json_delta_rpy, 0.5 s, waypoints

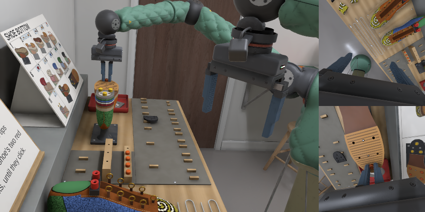R 554 -758 167, 0 0 -100, 75 -66 0, 13. L 770 -116 318, 0 0 -100, 0 -100 0, 110. Camera 1215 81 524, -70 -59 -40, -67 73 10

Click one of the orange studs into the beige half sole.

{"right": {"position": {"x": 0.3, "y": -0.6, "z": 0.5}, "rotation": {"roll": 0.1, "pitch": 0.1, "yaw": 0.0}, "grip": 0.22}, "left": {"position": {"x": 0.0, "y": 0.0, "z": -0.1}, "rotation": {"roll": 0.0, "pitch": 0.0, "yaw": -0.1}}}
